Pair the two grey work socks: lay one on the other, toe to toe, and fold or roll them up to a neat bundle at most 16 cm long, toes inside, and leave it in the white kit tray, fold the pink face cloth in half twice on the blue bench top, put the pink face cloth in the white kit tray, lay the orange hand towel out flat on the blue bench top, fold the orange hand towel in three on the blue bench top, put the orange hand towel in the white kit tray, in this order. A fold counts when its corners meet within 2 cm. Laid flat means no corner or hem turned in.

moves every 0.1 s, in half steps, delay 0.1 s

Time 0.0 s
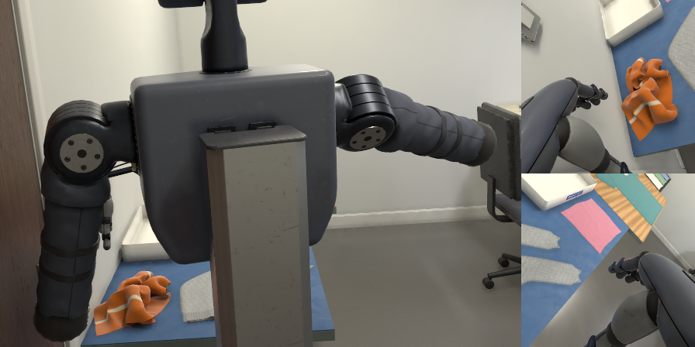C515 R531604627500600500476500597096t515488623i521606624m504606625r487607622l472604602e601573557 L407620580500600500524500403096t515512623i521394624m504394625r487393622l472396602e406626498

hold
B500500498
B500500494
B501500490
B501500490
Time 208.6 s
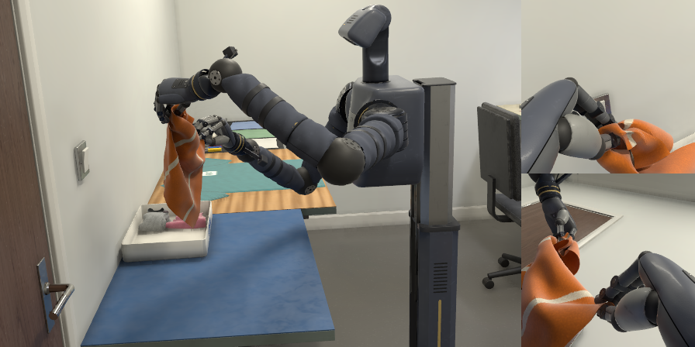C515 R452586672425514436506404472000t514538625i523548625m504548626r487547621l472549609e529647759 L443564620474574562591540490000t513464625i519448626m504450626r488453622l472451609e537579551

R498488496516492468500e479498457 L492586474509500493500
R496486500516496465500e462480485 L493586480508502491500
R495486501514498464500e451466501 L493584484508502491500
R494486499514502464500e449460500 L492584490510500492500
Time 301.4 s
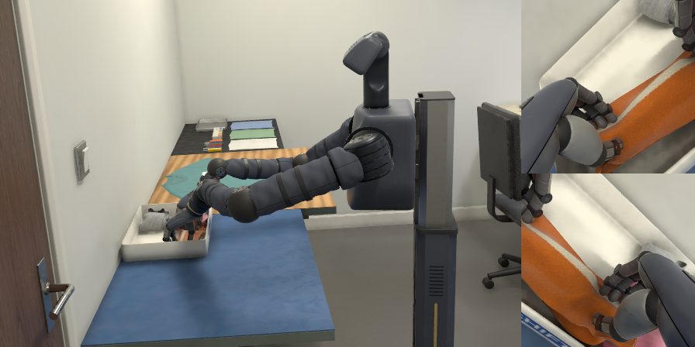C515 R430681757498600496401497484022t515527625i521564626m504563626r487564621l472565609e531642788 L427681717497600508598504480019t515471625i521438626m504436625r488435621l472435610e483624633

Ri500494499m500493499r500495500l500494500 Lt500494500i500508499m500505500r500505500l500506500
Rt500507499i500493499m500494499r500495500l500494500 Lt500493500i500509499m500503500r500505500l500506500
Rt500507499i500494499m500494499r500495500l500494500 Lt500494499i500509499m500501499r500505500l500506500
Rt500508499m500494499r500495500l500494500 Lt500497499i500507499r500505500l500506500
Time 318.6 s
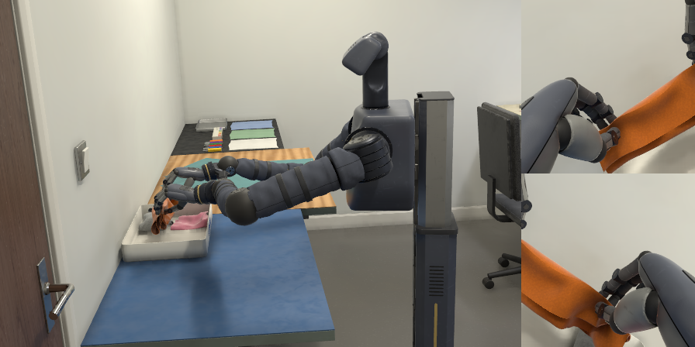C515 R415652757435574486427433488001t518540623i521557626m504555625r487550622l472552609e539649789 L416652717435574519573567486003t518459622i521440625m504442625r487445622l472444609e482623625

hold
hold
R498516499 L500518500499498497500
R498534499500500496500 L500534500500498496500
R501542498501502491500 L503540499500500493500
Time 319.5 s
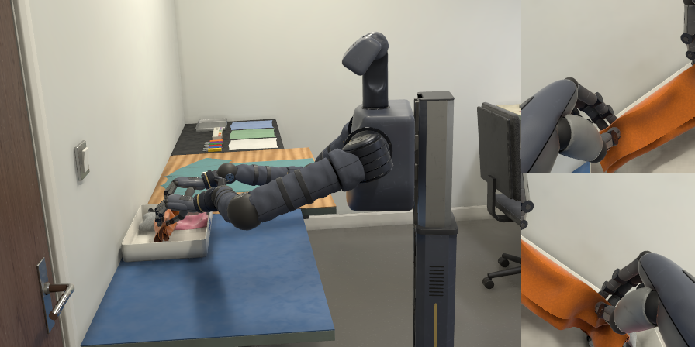C515 R417663757443581487420442488001t518540623i521557626m504555625r487550622l472551609e539650789 L417663717445582517580558485003t518459622i521440625m504442625r487445622l472444609e483625627

R516524500503500474500 L516522500495500476500e497494505
R514518499503500479500 L513518501496500479500e498492503
R510514499503500483500 L509514501497500482500
R504506500 L506508501
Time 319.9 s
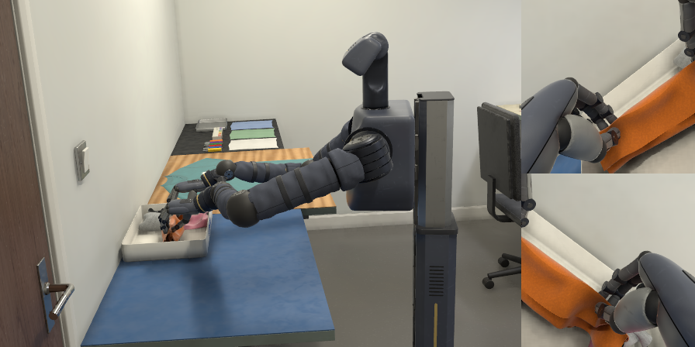C515 R420668757458590489411457486001t518540623i521557626m504555625r487550622l472551609e537647790 L421668717459590515589543484003t518459622i521440625m504442624r487445622l472444609e483624628

R503502499
hold
R500500500501500498500
hold
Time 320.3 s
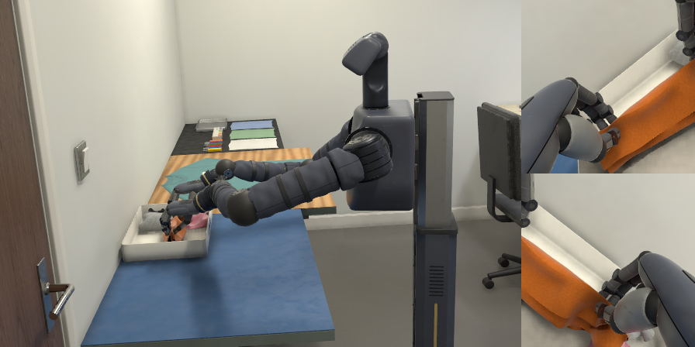C515 R421669757460591490410459486001t518540623i521557626m504555625r487550622l472551609e537647790 L422669717461591514590541484003t518459622i521440625m504442624r487445622l472444609e483624628

hold
hold
hold
R501500498500498493500 L499502497498500492500
R500502500502498485500 L498504499497500482500
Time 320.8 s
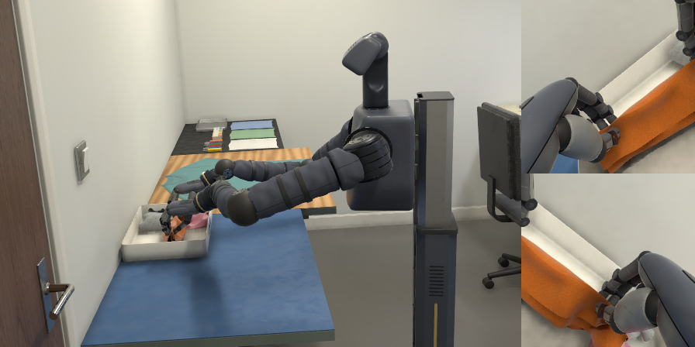C515 R421669757461592490409460486001t518540623i521557626m504555625r487550622l472551609e536646790 L422669717462591514590540483003t518459622i521440625m504442624r487445622l472444609e483624628

R498504499503500479500 L497504501496500479500
R500508500504500477500 L500506500497502477500
R503512499504498481500 L504512500497502482500
R506518501502500489500 L506518501497500489500
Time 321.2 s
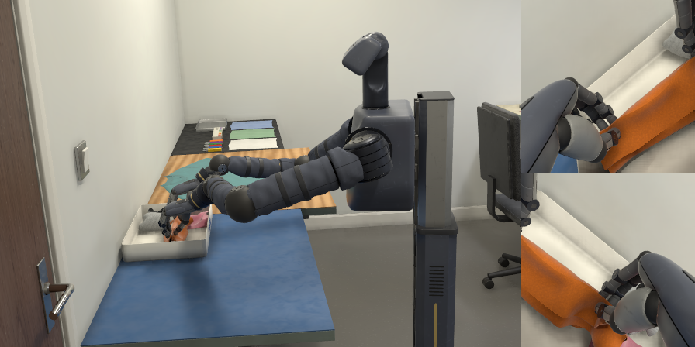C515 R421671757476597492405475484001t518539624i521556626m504555625r487550622l472551609e531643789 L422671717477597512595525482003t518459622i521441625m504442624r487445622l472444609e482622630

R509522501501500494500 L509522501
R511524502 L510522499499500497500
R512522500499500497500 L512522500499500497500
R514522499500500496500 L513522501500500496500
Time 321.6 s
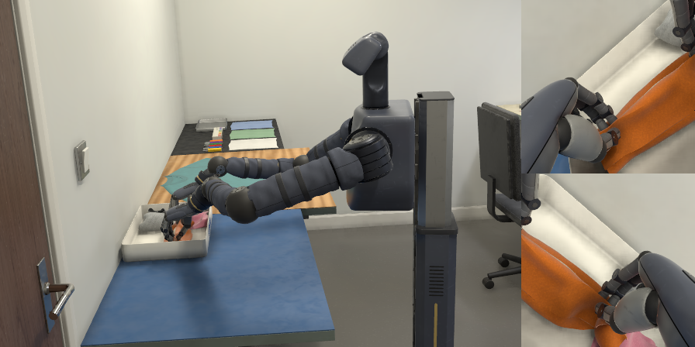C515 R423676757480598493404479484001t518539624i521556626m504555625r487550622l472551609e532644788 L424675717481598511596520482003t518459622i521441625m504442624r487445622l472444609e483624630

R514520499500500496500 L516520500500500496500
R513520501500500496500t499515494 L514518499499500497500e500502500
R511514502502500497500 L509512501499500497500
hold
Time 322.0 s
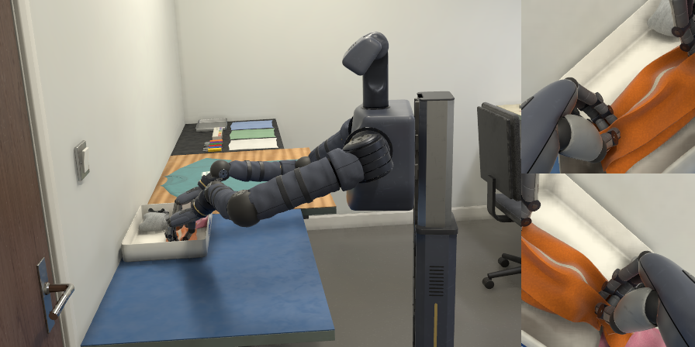C515 R426679757483598493403482484001t517539624i521556626m504554625r487550622l472551609e534645789 L427680717484598510597518482003t518459622i521441625m504442624r487445622l472444609e483625630

hold
hold
hold
R498484499499500497500 L497480501498500499500
R496462500500500496500 L496460500498500496500
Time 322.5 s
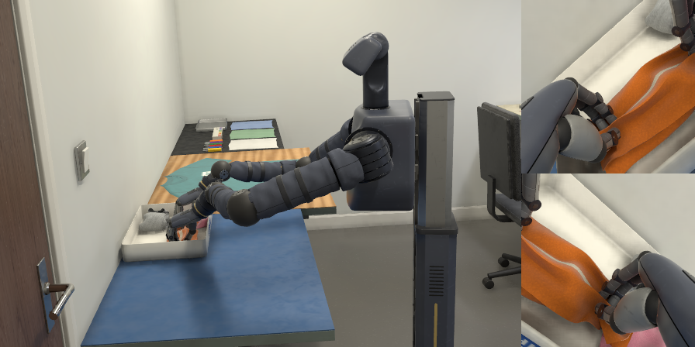C515 R427679757484598493403483484001t517539624i521556626m504554625r487550622l472551609e533645789 L428680717485598510597517482003t518459622i521441625m504442624r487445622l472444609e483624630

R492448498500500496500 L493450500
R489444498502502497500 L489450498498500496500
R478446499502502497500 L478450499
R466448499 L465452500
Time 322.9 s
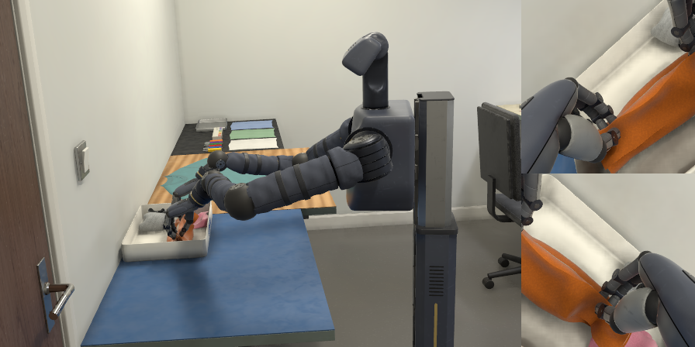C515 R425668757486599494402486484001t517539624i521556626m504554625r487550622l472551609e528639788 L425669717487599509597514481003t518459622i521441625m504442624r487445622l472444609e481619631

R454452499 L456458500501500498500e492468514
R447458499501500498500 L449464500
R444472497500500496500 L441478498499500497500
R441490498501500494500 L438494499498500492500
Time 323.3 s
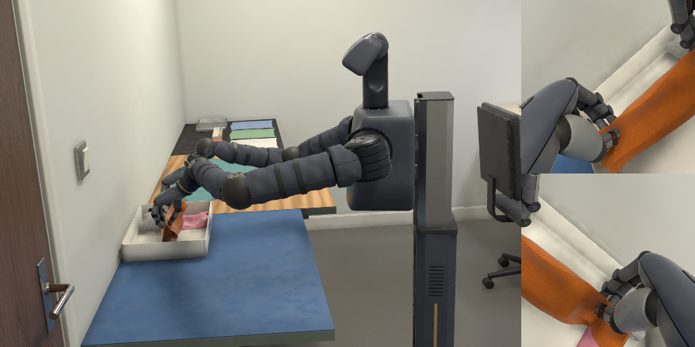C515 R414659757488599494402488484001t517539624i521556626m504554625r487550622l472551609e517631781 L415660717488599509597513481003t518459622i521441625m504442624r487445622l472444609e480613636

R457514498504500486500 L456516500497500485500
R482532499504500477500 L478532501496500479500
R503538499503500474500 L500538500495500476500
R514534499505500475500 L516534500495500476500
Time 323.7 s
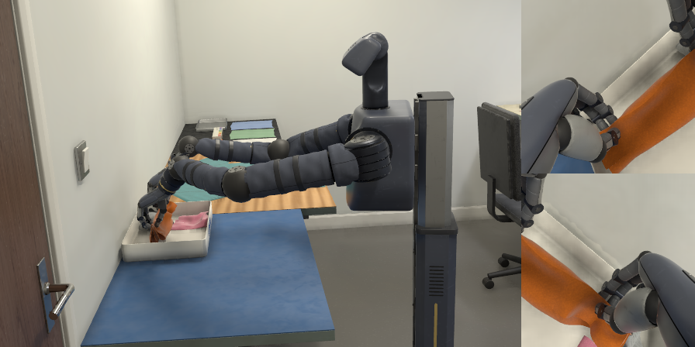C515 R408663756502600496401502484001t517539624i521556626m504554625r487550622l472551609e508622770 L408665717502600506598499481003t518459622i521441625m504442624r487445622l472444609e481613646

R525526501505500475500 L527526502496500479500
R531520499504500477500 L534520501496498479500
R534520501503500479500 L537520501496498479500
R535522500504500481500 L538520502495500481500
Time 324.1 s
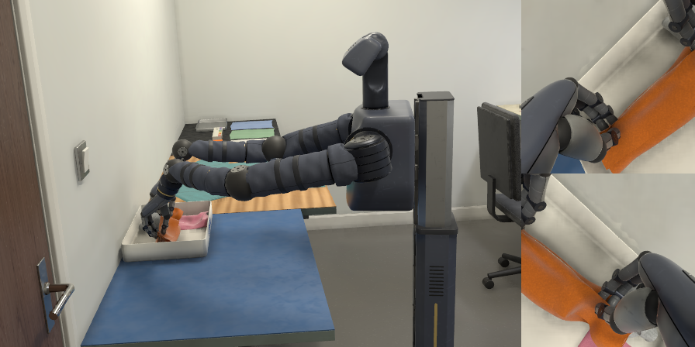C515 R414669756520598499403520484001t517539624i521556626m504554625r487550622l472551609e506620767 L414671717519598503597482482002t518459622i521441625m504442624r487445622l472444609e482615650

R535524500503500483500 L538520502496500484500
R534524501503500488500 L536520502498500487500
R532526500501500494500 L531520499
R530526501e522526529 L529520498e496512479
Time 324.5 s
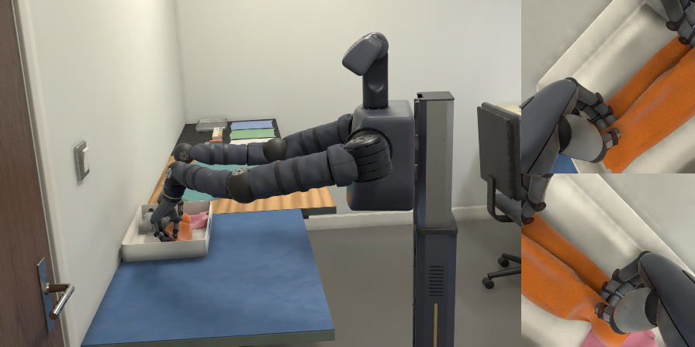C515 R422674757531595501406530485001t517539624i521556626m504554625r487550622l472551609e509625770 L423675717530596501594471483002t518459622i521441625m504442624r487445622l472444609e483617649

R528524500 L528520500e499510478
R525522501499500502500 L525518501501500503500e499510478
R516514500 L514512499
hold
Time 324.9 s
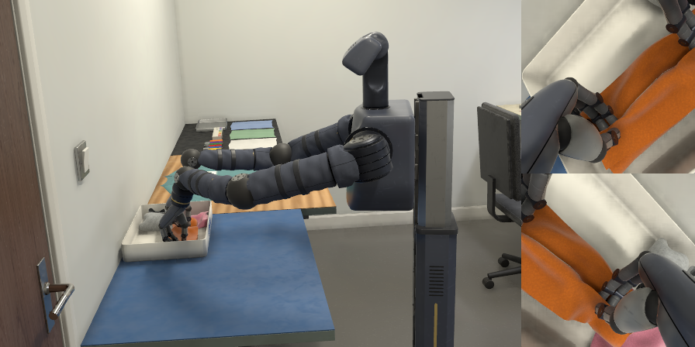C515 R427679757530595501406530485001t517539624i521556626m504554625r487550622l472551609e514630776 L428679717528596501595472483002t518459622i521441625m504442624r487445622l472444609e483619644

R500502500
R500502500500500500500
hold
Rr500499500
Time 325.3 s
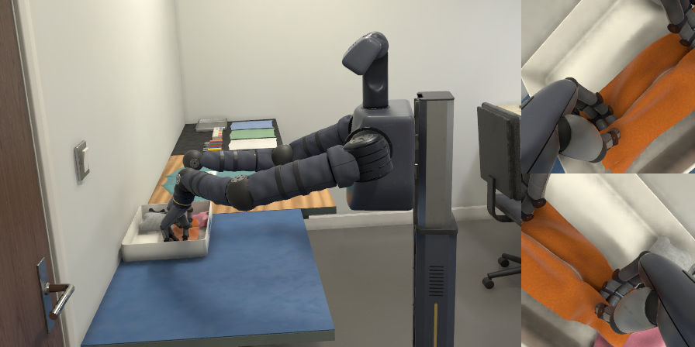C515 R428679757530595501406530485001t517539624i521556626m504554625r487549622l472551609e514630776 L428679717528596502594472483002t518459622i521441625m504442624r487445622l472444609e483619644

hold
R500496500 L500498500
R497486501 L499492502
R495474501 L497486501
R496470500 L497482501
